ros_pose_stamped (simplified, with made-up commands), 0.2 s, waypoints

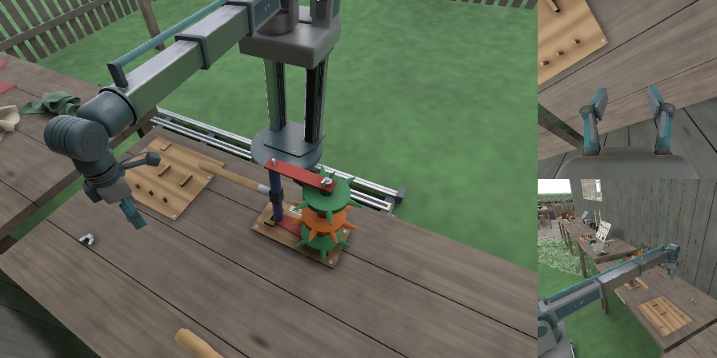R 978 154 925, 0 0 -100, 42 91 0, 64. Base. Camera 1124 645 1465, -53 -38 -76, -51 86 -7
pose: {position: {x: 0.9777, y: 0.1540, z: 0.9251}, orientation: {x: -0.214, y: -0.977, z: -0.001, w: 0.002}}
gripper: {position: 0.0640}
base: {forward: 0.0000, left: 0.0000, turn_left: 0.000}

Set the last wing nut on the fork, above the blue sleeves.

pose: {position: {x: 1.0091, y: 0.0900, z: 0.8946}, orientation: {x: -0.115, y: -0.993, z: 0.001, w: 0.001}}
